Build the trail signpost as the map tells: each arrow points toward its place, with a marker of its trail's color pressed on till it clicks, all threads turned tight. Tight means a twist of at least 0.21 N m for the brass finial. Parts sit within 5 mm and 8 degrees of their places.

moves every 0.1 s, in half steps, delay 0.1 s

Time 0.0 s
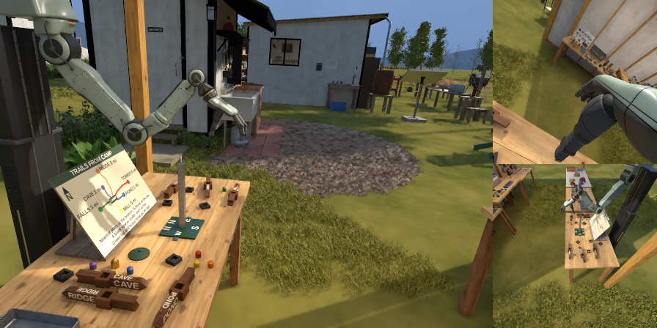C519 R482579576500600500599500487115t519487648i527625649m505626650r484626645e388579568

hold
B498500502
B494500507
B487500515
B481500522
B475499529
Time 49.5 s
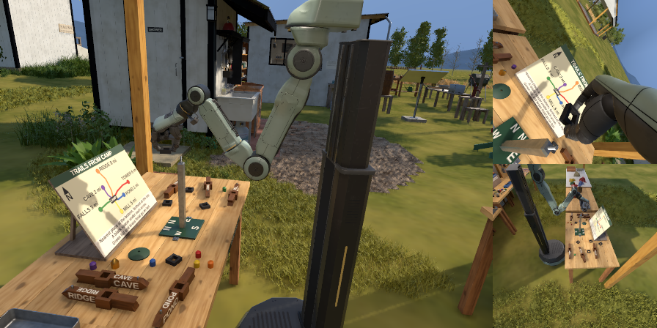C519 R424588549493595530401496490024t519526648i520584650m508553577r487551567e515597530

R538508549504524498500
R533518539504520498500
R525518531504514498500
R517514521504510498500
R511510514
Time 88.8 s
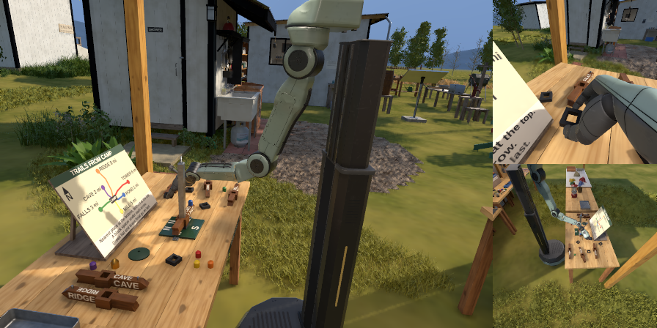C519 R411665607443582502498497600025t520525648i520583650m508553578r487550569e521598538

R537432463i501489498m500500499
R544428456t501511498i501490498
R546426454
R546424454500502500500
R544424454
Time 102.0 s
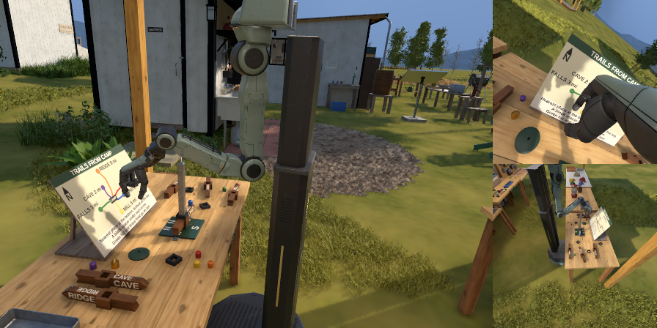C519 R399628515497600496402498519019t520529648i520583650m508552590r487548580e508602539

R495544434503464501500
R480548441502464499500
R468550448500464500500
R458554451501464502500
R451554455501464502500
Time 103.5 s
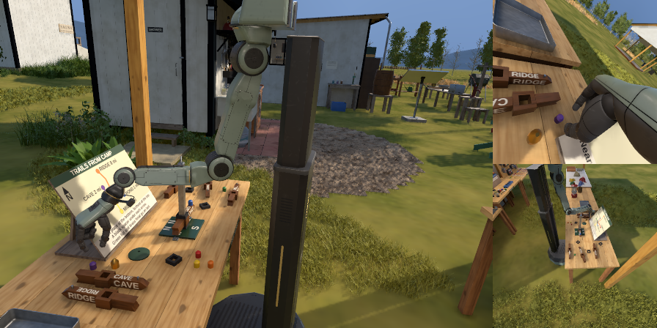C519 R372663484497600498420497440019t520529648i520583650m508552590r487548580e478599530

hold
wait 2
R498516494
R496534489
R496546487
R495548485t500501500i500498500
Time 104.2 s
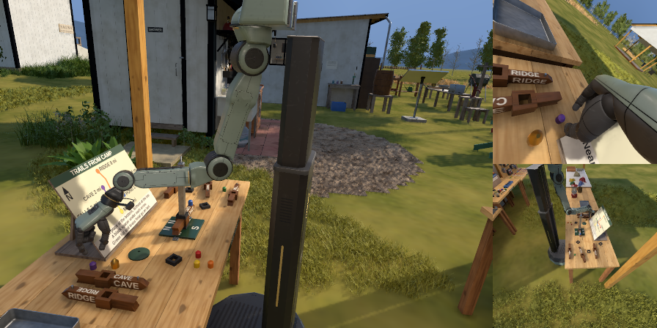C519 R372666483497600498420497441019t520529648i520583650m508552590r487548580e476599530

R496546489t500505500i501494500
R498540494
R499528498t500504500i501494500
R500518500t500504500i501494500
R501510502i500495500
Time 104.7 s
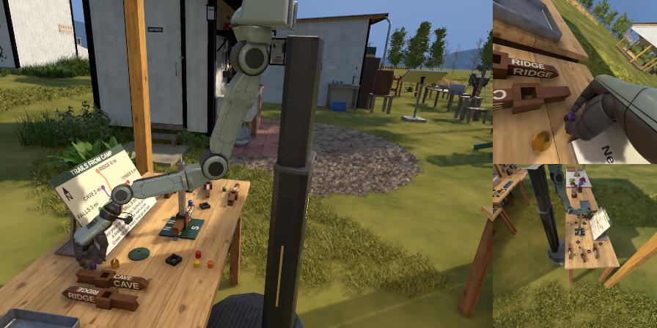C519 R370678480497600498420497441012t520534648i521577650m508552590r487548580e472598528

Rt499503500i500494500
R500500500t500502499i500496498m500500499
Rt501509497i502490496m500500497r500501497
Rt502516495i503485494m500499496r500500496
Rt502518495i503485495m500500496
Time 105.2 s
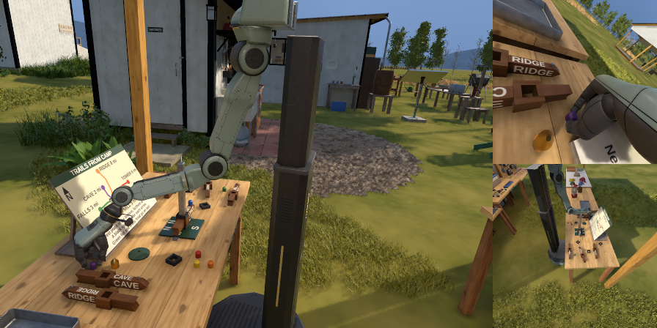C519 R371679481497600498420496441008t519535648i521572650m508552589r487548579e472598528

R500496500500498500500i502485495m500500496r500500497
R502484499m500500496r500500497
R506470498t502516496m500500496r500500497
R517458494500496500500m500500496r500500497
R530450488500494500500m500500496r500501497
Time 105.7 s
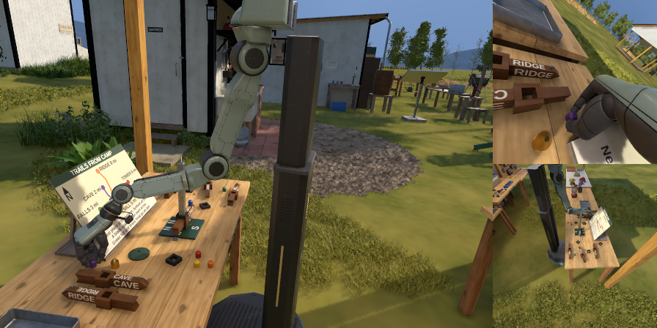C519 R371676480497600498420496440006t519537648i521572650m508552582r487549574e474598528

R552454478500490500500
R570462470500484500500m500500497r500501497
R582476466499482498500
R585486463499480498500m500501498r500501498
R585494463499480498500
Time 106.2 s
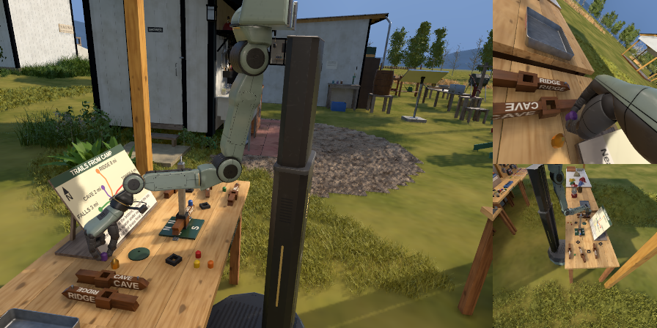C519 R387665474497600497428496431006t519537648i521572650m509552577r487550569e487601531

R583498464499482498500m500502499r500502499
R578498468499482498500
R569498473499484498500
R556498477499488498500
R542498482500490500500
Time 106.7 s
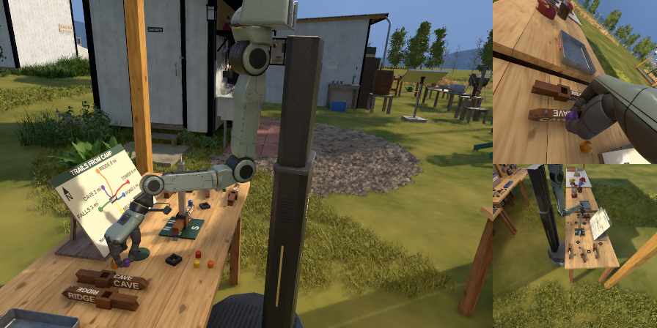C519 R409663465497600497440496420007t519537648i521572650m509554576r487552568e499603535

R530500488500492500500
R520500491
R511500494499498498500
hold
hold
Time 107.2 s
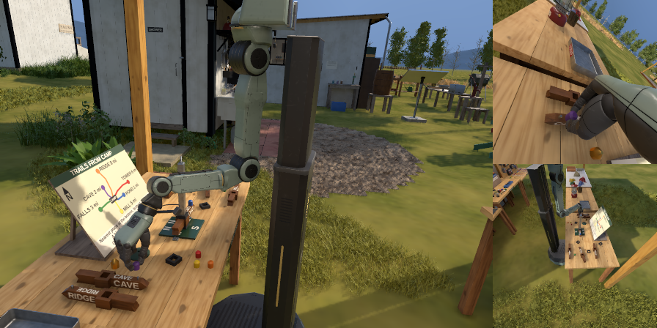C519 R416663461498600497445496416007t519537648i521572650m509554576r487552568e502603537

hold
hold
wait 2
R504508494
R508518487
R510520486
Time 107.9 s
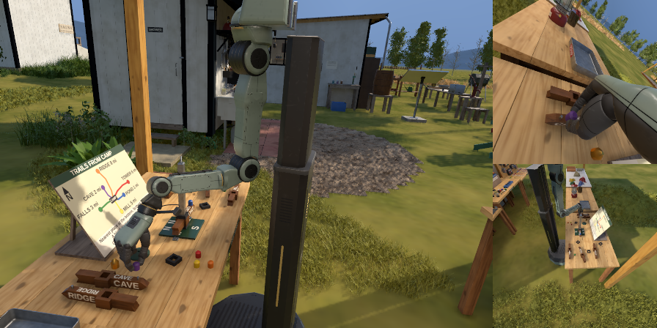C519 R416663461498600497445497416007t519537648i521572650m509554576r487552568e502603537

R507518489
R504518494
R501518497
R500516500
R500512500
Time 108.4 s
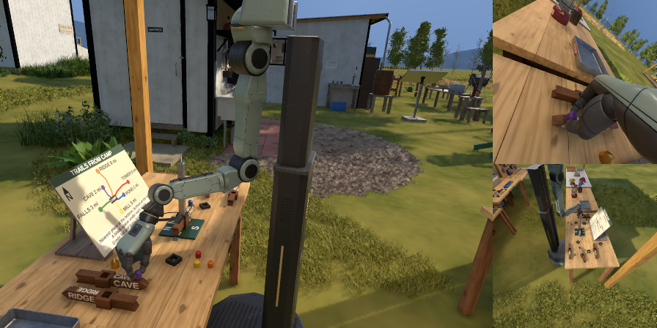C519 R418669458498600497445497416007t519537648i521572650m509554576r487552568e502603537

hold
hold
R500504500t504522493i504479493
R500510500t506538483i507464482m500499502r500499501
R500516500t508552471i511451469m500499501
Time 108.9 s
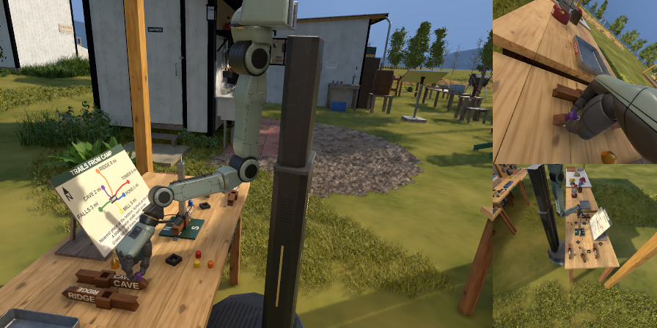C519 R418671458498600497445496416007t519537648i521572650m509554576r487552568e502603537

R501522502i510451468
R503526501t509552470i511450467m500500499r500500499
R500528500t508551471i511449467
R499528498
Rt510545475
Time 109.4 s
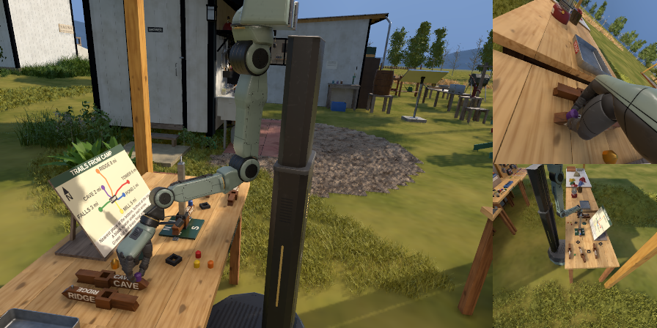C519 R418672459497600497445496416001t517544646i521574649m509553576r487551568e501603536

hold
Rt515539477i510451469r500501500
R505518503t514538479i510452470
R505510503t512527487i506463481m499500503r500499503
R505502503t510501500i501489496m499499508r500499506
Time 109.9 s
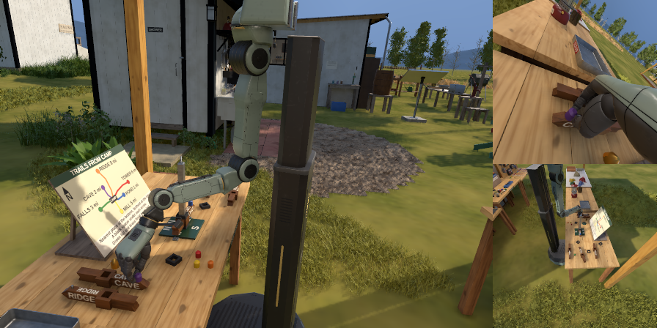C519 R418673458497600496445495416000t511550644i523570648m509553576r487552567e501603536

R505500503t509482505i498510501m499499511r500497510
Rt509480505i497515502m500500506r500497508
Rt506480504i496518503m500500503r500499506
R500498500t502489501i498508501m500500503r500500503
R496484499500498500500t500498500i500501500m500500503
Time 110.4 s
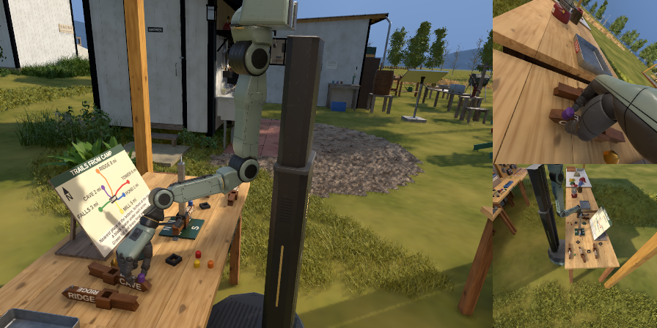C519 R418673458498600497445496416018t520530649i520582650m508553586r487548578e502603537

R492472503499496498500t499503500i501497500
R479470507496492495500t499501500i500501500m500500501
R465472510495484491500t499496500i499505500
R450478515494478489500t499492500i499509500
R441484518494474487500t499489500i499511500
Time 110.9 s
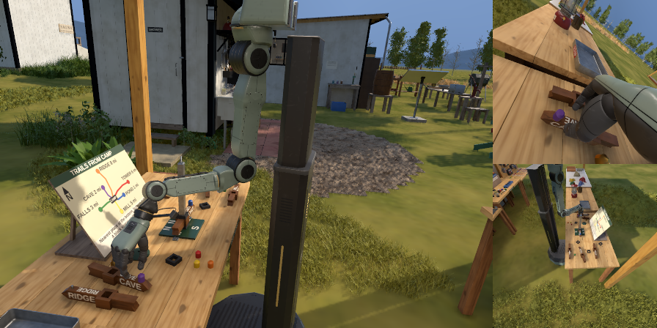C519 R414666460502600495452496413022t520528649i520585650m508552589r487549580e497603534

R436488522495472485500t500491500
R432486523497472486500
R433486520498476488500
R440488516498480488500
R449492513499484490500
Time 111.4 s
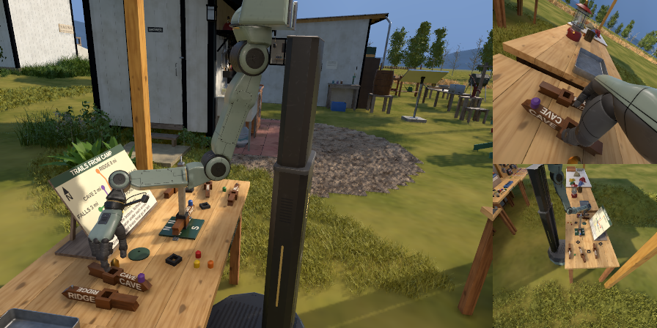C519 R397662465516598492475496403039t519516649i519595650m508552589r487549580e472598527

R459494510497486492500
R473494507498490494500
R482494504501494497500
hold
R498500501500500500500
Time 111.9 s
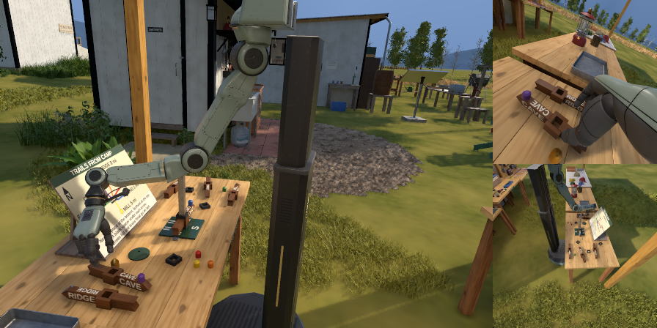C519 R387660468524597493486496401039t519516649i519595650m508552589r487549580e454590524

hold
hold
hold
R504500505500504500500
R510500509500510500500
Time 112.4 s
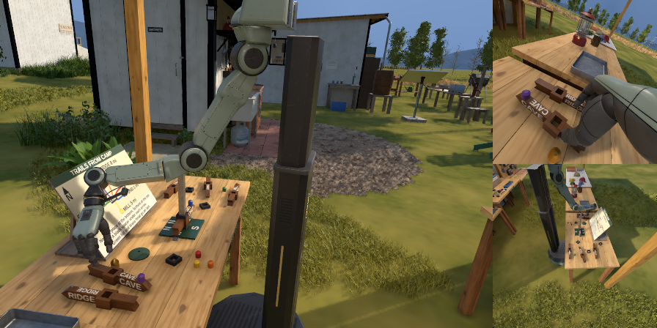C519 R387660468524597493486496401039t519516649i519595650m508552589r487549580e454590524

R518500515500516500500
R522500520500520500500
R521500518500520500500
R515500512500516500500
R509502508500510500500
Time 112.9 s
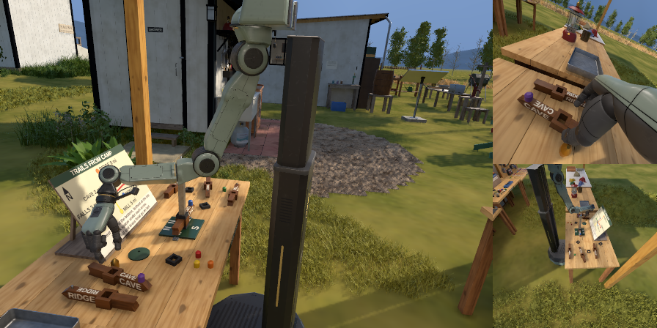C519 R392660472522597489470496405039t519516649i519595650m508552589r487549580e465595528

R506502504500508500500
R503500503
hold
R500500500
hold
hold
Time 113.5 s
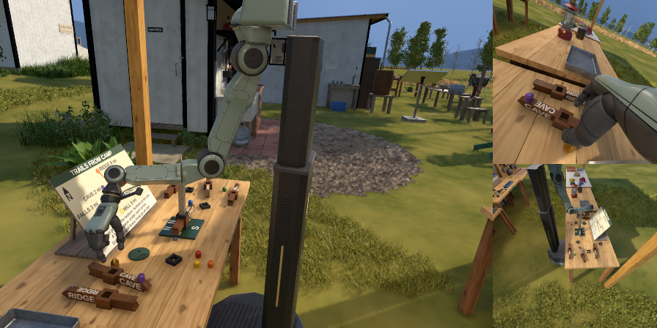C519 R393660473521597488466496406039t519516649i519595650m508552589r487549580e469597529

hold
R504514492
R505530484
R507542477502500499500
R508548474t500504500i500498500
R507548483t500507500i500494500
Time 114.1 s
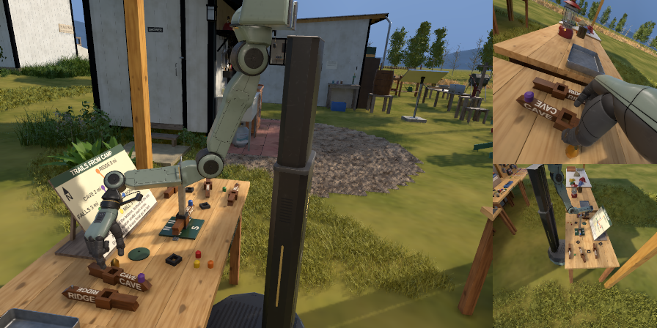C519 R394666470522597489466497406039t519516649i519595650m508552589r487549580e468596528

R504540492
R501528497t500505500i500494500
R499518498t500504500i500493500
R500510500t500504500i501493500
Rt500501499i500497499
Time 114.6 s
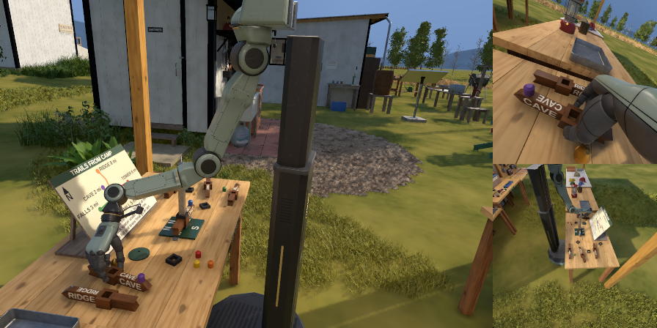C519 R395676467522597489466497406029t519523649i519589650m508552589r487549580e466595526

Rt502522495i503477494m500500498r500500498
Rt504543485i507458484m500500496r500500496
Rt507557475i511446473
Rm500500496r500500496
R499496498t507556475i510445472m500500496r500500497
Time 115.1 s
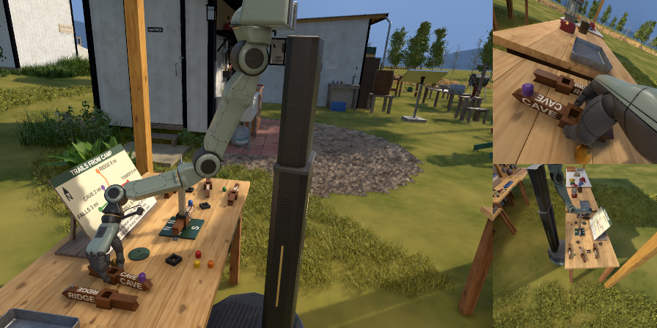C519 R395677467522597489466497406024t519526648i521586650m508552586r487549576e466595526

R499482498500502500500t507553475i511443471m500500496r500500497
R500464500500506500500t507550476i512440471m500500496r500500497
R502446499500512500500
R502432499500520500500t507547478m500500496r500501497
R501426497500528500500
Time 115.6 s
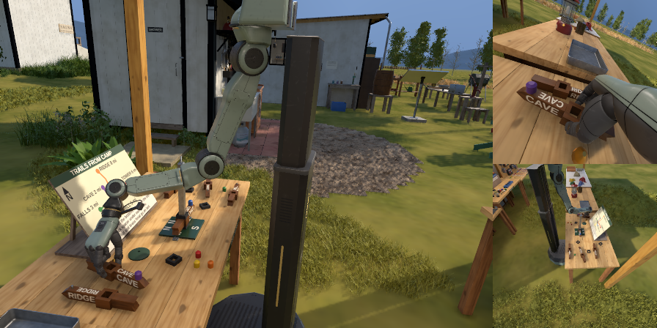C519 R395669467521597488461497408021t520532647i519592649m508552580r487549572e470597527

R501426497499534498500t506547478i513437470m500501497r500501497
R501430497499534498500
R501432497500534500500i513437471m500501499r500501498
R501436497500536500500
R501438497498536501500
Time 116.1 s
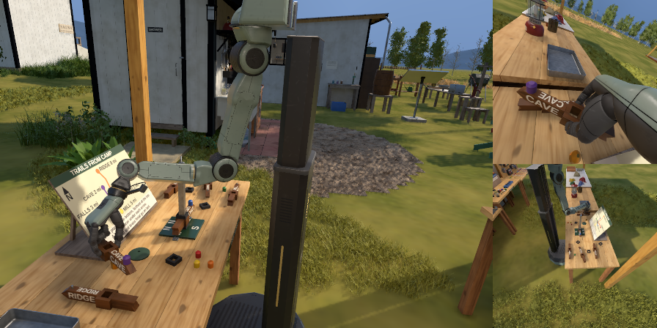C519 R395649466516597482434497425021t520532647i519592649m508553576r487550568e483601530

R499438498498534501500
R498438501500534500500
R501442502499536498500
R500442500500536500500
R500440500502534499500
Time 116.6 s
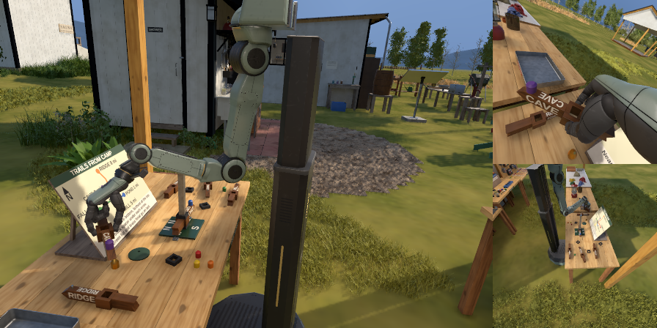C519 R394632466509597477412496452021t519532647i519592649m508554576r487551568e489602531

R499440503500534500500
R499442503500536500500
R498444501500534500500
R498448501500530500500
R500454500502528499500
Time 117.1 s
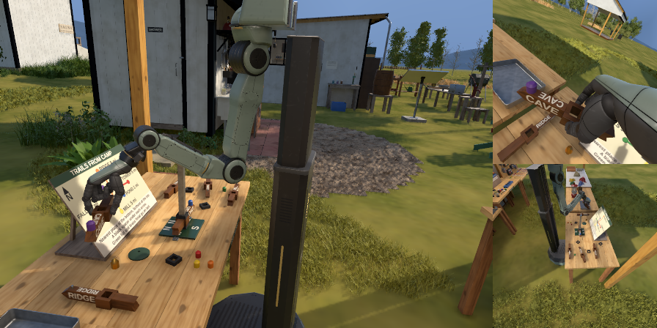C519 R394616466500597475401496484021t519532647i519592649m508554576r487551568e489601529

R500462500502524499500
R498470501500518500500
R499480503500512500500
R501488502502506499500
R500494500
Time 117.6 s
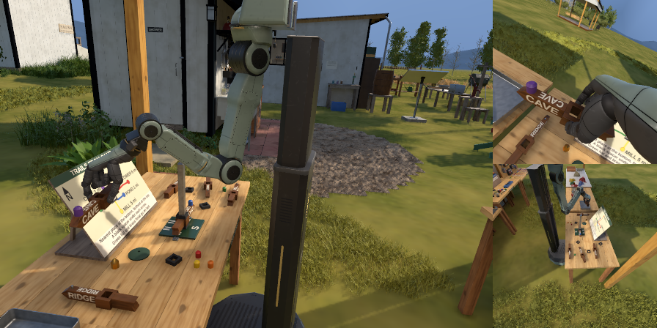C519 R393606466495597476400496505021t519532647i519592649m508554576r487551568e485600525

R499496498500500500500
hold
hold
R501500502
B496500496
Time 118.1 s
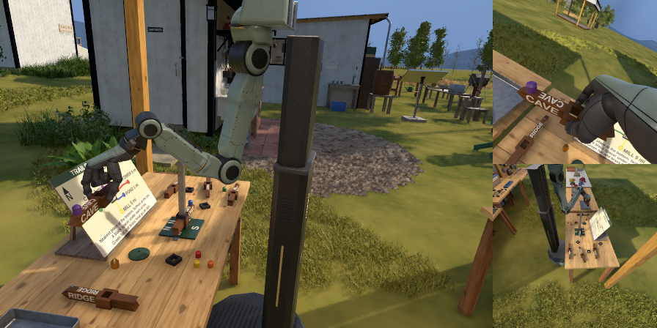C519 R393606466495597477400496506021t519532647i519592649m508554576r487551568e484600524

B488500488
B480500479
B472501472
B465501464
R503498501500502500500 B458502459
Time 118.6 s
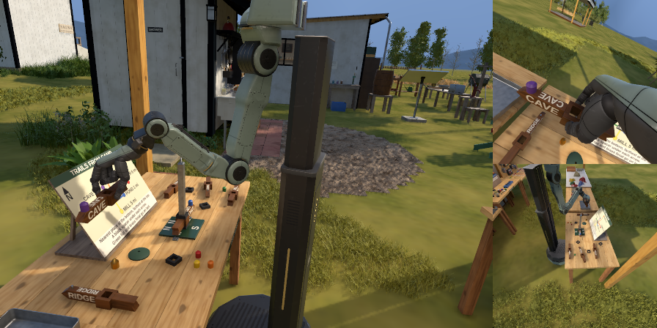C519 R398606473493597477401496513021t519532647i519592649m508554576r487551568e492600524

B453502453
B448502449
R502498499 B444503445
B442503441
B440503440
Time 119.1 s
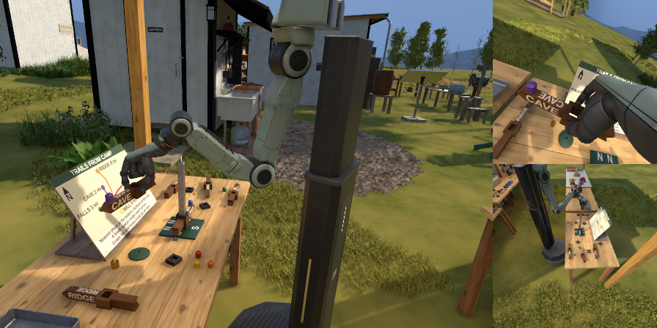C519 R416606487489597479406496533021t519532647i519592649m508554576r487551568e516600518

B440504440
B440504440
B442503444
B445503447
B449503449
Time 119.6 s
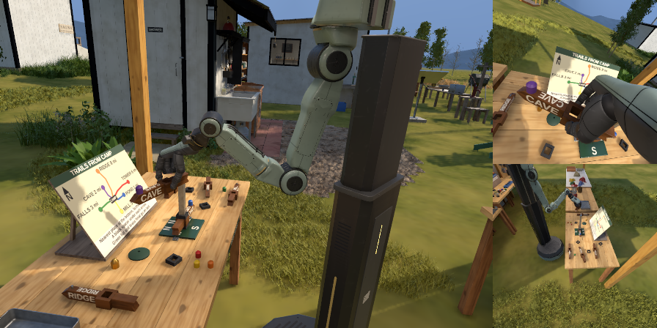C519 R439606498484597482416496554021t519532647i519592649m508554576r487551568e544600506

B454503455
B460502462
Rt505546479r499501500 B467502469
B474501475
R497500501 B481501483
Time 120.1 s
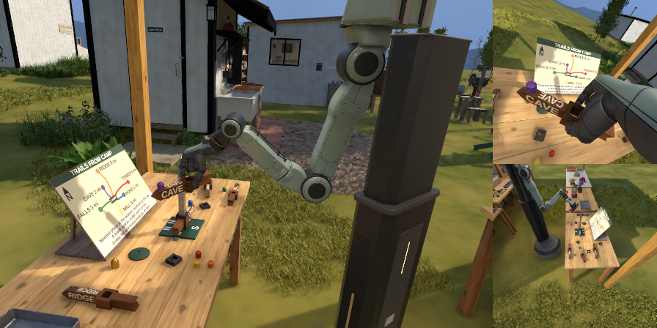C519 R456606504482597485426496567021t519532647i519592649m508554576r486551567e562600493

B489501490
hold
hold
hold
hold
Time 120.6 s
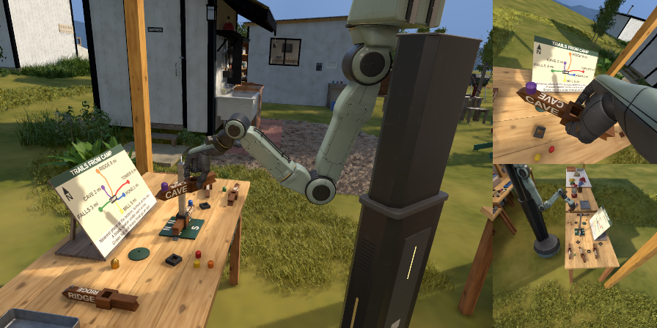C519 R458606503482597485427496568021t519532647i519592649m508554576r486552568e565600490

hold
hold
hold
R500500500
hold
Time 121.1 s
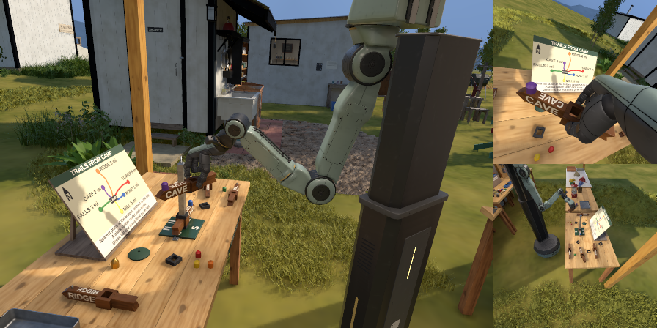C519 R458606504481597486427496569021t519532647i519592649m508554576r486552568e565600490

hold
R499492513500506500500
R494484529500512500500
R489476545500520500500
R487470555500526500500
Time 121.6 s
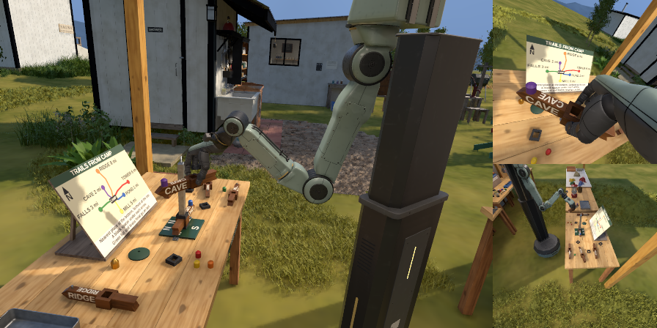C519 R458604508481597487432496573021t519532647i519592649m508554576r486552568e563600490

R485466566500530500500
R483462572500534500500
R486462571500536500500
R485464569502538501500
R486468564502538501500
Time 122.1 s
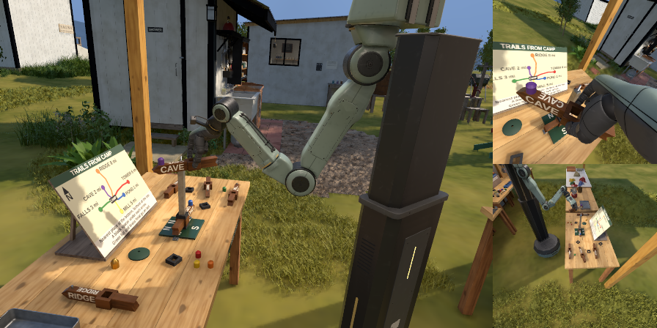C519 R454595525478597492455497589021t519532647i519592649m508554576r486552568e550595494

R488472561502536501500
R488476561502536501500
R487478558500536500500
R488480554500534500500
R490484546502530501500
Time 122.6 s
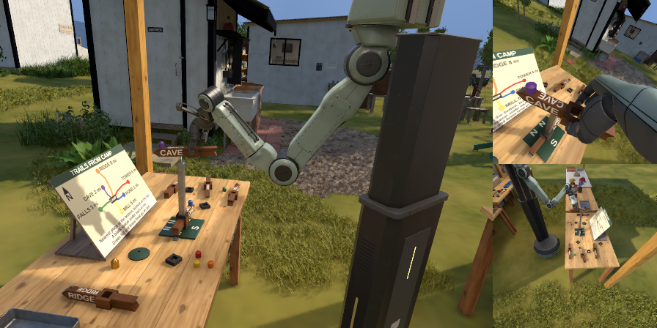C519 R450588543476597500489497599021t519532647i519592649m508554576r486552568e536588499

R491488537502524501500
R492490528500518500500
R496494518500512500500
R499496513502508501500
R500498507
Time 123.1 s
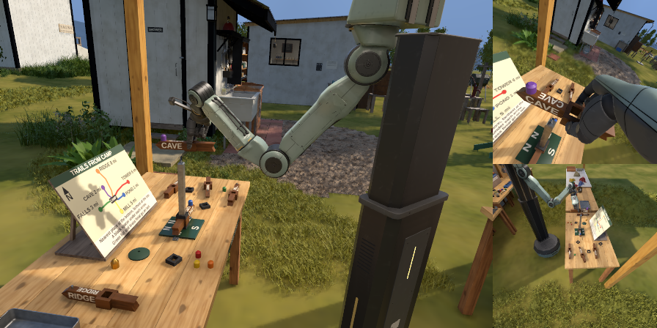C519 R447585553476597506511497599021t519532647i519592649m508554576r486552568e529583503

R499498502500502500500
hold
hold
hold
R484506495
R466516490501500503500
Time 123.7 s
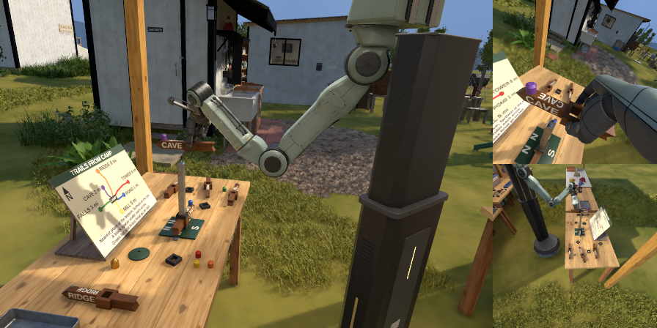C519 R447585554476597506513497599021t519532647i519592649m508554576r486552568e528582503

R454524488
R454530488
R469536493499500502500
R489542498
R500538500
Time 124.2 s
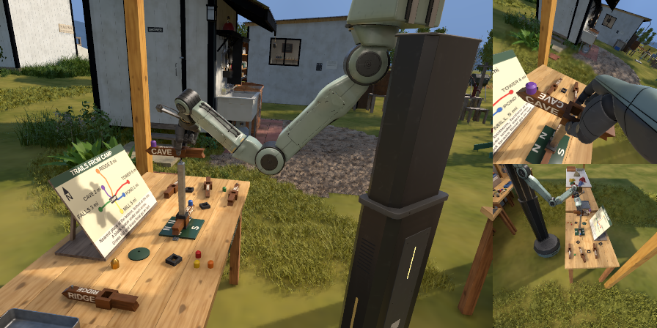C519 R436593551475597506513497599021t519532647i519592649m508554576r486552568e525580502

R502532501
R503524499
R500518500
hold
hold
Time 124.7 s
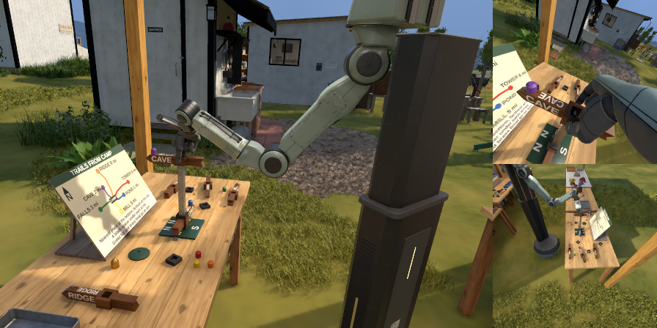C519 R436601551475597506513497599021t519533647i519593649m508554576r486552568e528583501

hold
R501514498501500503500t506543481i511440475
R501530498500500507500t505537485i510446480m500501499r500501499
R504534498500498514500t504530489i508452485
R506532499502498523500t503523493i506458489m500501499
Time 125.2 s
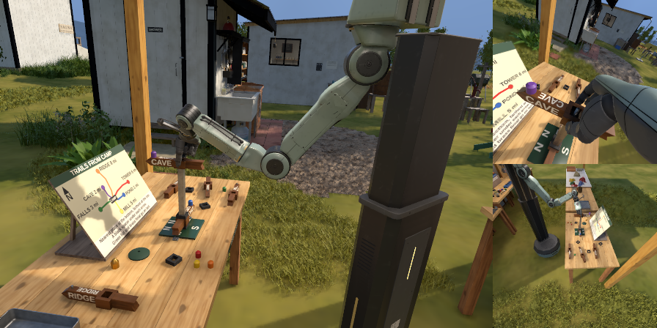C519 R436605551473596506513497599021t519533647i519592649m508554576r486552567e530584501

R507538497504500528500t502517496i505465493
R505546496504498531500t503517496i505468493
R503568492502498523500t502517496i504472494
R501588491502500513500t502517496i504474494m500499500
R500596493500500507500t501516497r500499501
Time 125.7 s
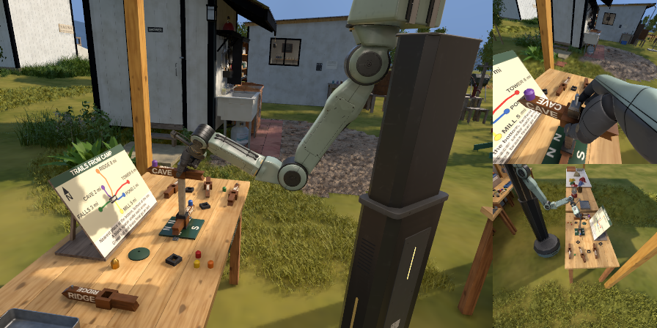C519 R437617552452587509513497599025t519528648i519589650m508555575r486553567e545593498

R499598494t502515497i504475495
R500598493t501515497
R498594492t501514497i503476495m500500501
R497584493500498500500
R497572493i503476495
